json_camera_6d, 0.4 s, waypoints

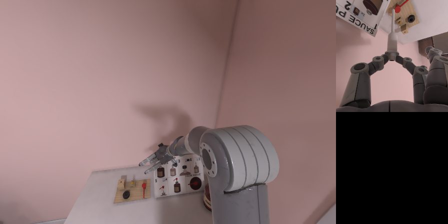R -95 314 765, -61 48 63, -54 33 -78, 16, tips 0 -21 175, 30 95 176, 0 18 177, -30 97 176. Base. Camera 979, 0 -92 -39
{"arm": {"position": [-0.095, 0.314, 0.765], "rotation": [0.581, 0.811, -0.061, -0.540, 0.329, -0.775], "gripper": 0.016, "thumb": [0.000, -0.021, 0.175], "index": [0.030, 0.095, 0.176], "middle": [0.000, 0.018, 0.177], "ring": [-0.030, 0.097, 0.176]}, "base": [0.000, 0.000, 0.000]}

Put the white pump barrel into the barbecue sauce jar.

{"arm": {"position": [0.050, 0.312, 0.725], "rotation": [0.486, 0.857, -0.171, -0.711, 0.274, -0.648], "gripper": 0.001, "thumb": [0.000, 0.000, 0.166], "index": [0.030, 0.096, 0.176], "middle": [0.000, -0.013, 0.162], "ring": [-0.030, 0.096, 0.176]}, "base": [0.000, 0.000, 0.000]}
